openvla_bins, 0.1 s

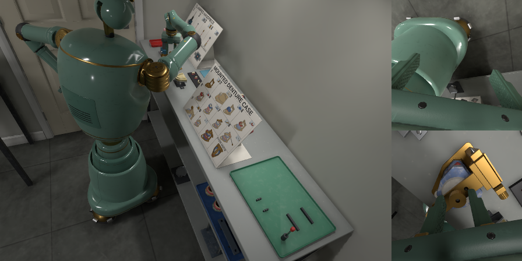R -158 -495 1525, -10 68 72, 99 14 1, 35. L -721 -143 1530, 8 81 58, 21 -59 78, 110. Base. Camera 1744, 11 -68 -72

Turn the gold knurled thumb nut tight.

129 128 128 134 98 96 82 128 128 128 128 128 128 255 128 128 128
